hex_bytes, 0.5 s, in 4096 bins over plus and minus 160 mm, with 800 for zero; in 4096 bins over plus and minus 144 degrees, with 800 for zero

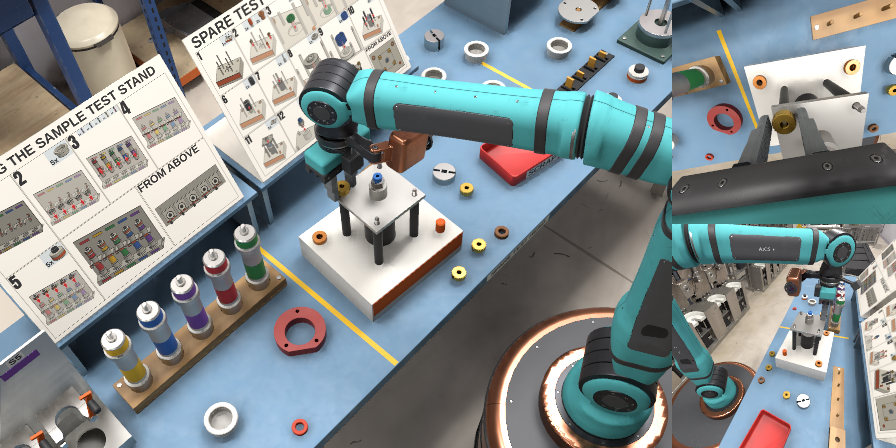R -66 1012 834, 0 100 0, 71 0 71, 33. Camera 1216, -6 80 60, 100 7 0

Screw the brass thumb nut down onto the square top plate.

8037FB8048017FB7F7FF9
